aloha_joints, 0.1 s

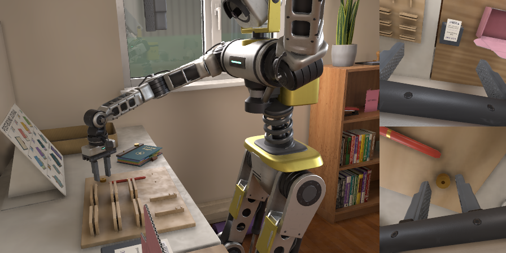R joints 67 28 -83 62 -107 77 -94, 542 -203 35, 0 0 -100, 79 62 0, 38. L joints -22 141 50 83 -44 107 -148, 391 266 527, 0 0 -100, 0 100 0, 110. Torso joints 448. Base. Camera 494 909 504, -24 -93 -27, -97 26 -4
[-0.391, 2.458, 0.869, 1.446, -0.772, 1.863, -2.581, 1.00, 1.162, 0.488, -1.446, 1.077, -1.859, 1.339, -1.637, 0.35, 0.448, 0.000, 0.000, 0.000]

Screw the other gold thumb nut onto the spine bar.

[-0.391, 2.458, 0.869, 1.447, -0.772, 1.862, -2.581, 1.00, 1.146, 0.479, -1.451, 1.059, -1.866, 1.318, -1.642, 0.35, 0.448, 0.000, 0.000, 0.000]
